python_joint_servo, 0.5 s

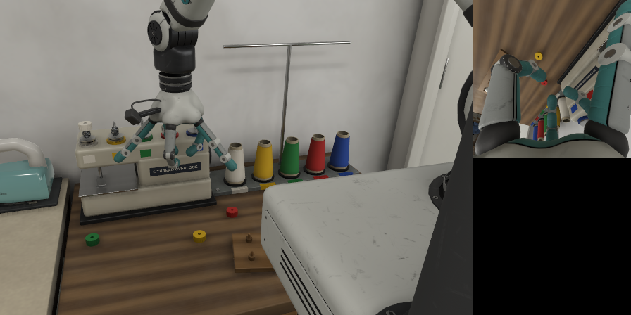R joints -28 35 101 0 43 50, 542 253 179, 0 0 -100, 92 -38 0, 40, tips 0 -28 132, 112 -36 130, 17 23 133, -16 22 133, -112 -37 130. Torso joints 748. Base. Camera -156 340 524, 86 -26 -44, -28 -96 2
arm.servo_j([-0.482, 0.619, 1.770, -0.002, 0.747, 0.877])
arm.gripper.move(0.040)
arm.move_thumb(0.000, -0.028, 0.132)
arm.move_index(0.112, -0.036, 0.130)
arm.move_middle(0.017, 0.023, 0.133)
arm.move_ring(-0.016, 0.022, 0.133)
arm.move_little(-0.112, -0.037, 0.130)
torso.move(0.748)
base.move(0.000, 0.000, 0.000)

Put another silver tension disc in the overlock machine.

arm.servo_j([-0.335, 0.565, 2.068, -0.001, 0.508, 0.897])
arm.move_index(0.113, -0.037, 0.129)
arm.move_ring(-0.016, 0.022, 0.132)
